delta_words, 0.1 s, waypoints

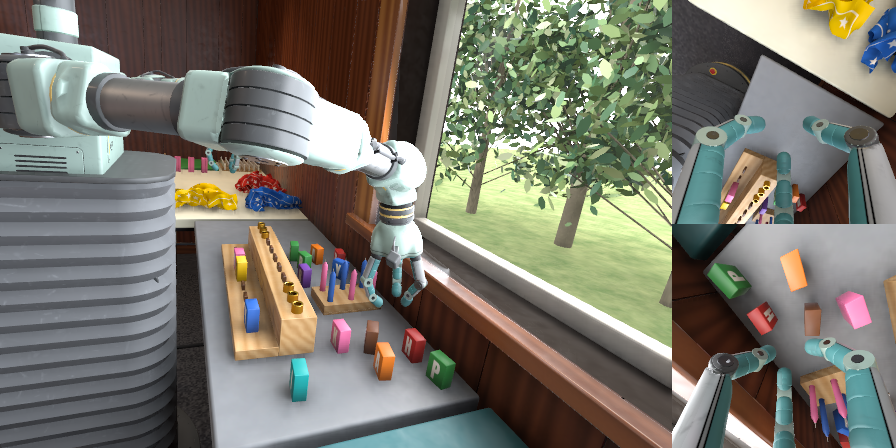R 148 321 645, 16 99 5, -74 8 66, 33, tips 0 -19 147, 31 18 147, -16 10 146. L -332 224 1245, 0 100 0, 20 0 98, 49, tips 0 33 146, 28 -17 147, -28 -17 147. Base. Camera 427, 3 29 96, 99 -11 0

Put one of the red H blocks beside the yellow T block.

R right 50 down 24 near 30 ccw 1 tipright 2 open 1i500500500m500500500 L right 0t500500500i500500500m500500500 B500500500
